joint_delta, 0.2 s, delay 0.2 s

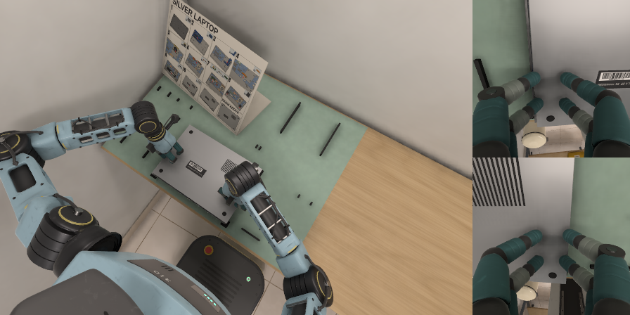R joints 38 3 -61 96 42 -105 161, 360 67 52, -7 11 -99, -2 -99 -11, 23, tips 19 -18 131, 19 21 132, -19 18 131, -19 -18 131. L joints 21 80 -41 118 79 -77 124, 361 334 52, -6 -10 -99, 2 -99 10, 22, tips 19 18 131, 19 -21 132, -19 -18 131, -19 18 131. Torso joints 714. Base. Camera 241 -68 916, 25 23 -94, 56 -83 -5

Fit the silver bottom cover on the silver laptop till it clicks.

R502494484491498523501485t500500500i500461478m500500500r500500500 L489506496502503524492485t500500500i500538478m500500500r500500500 B500500500
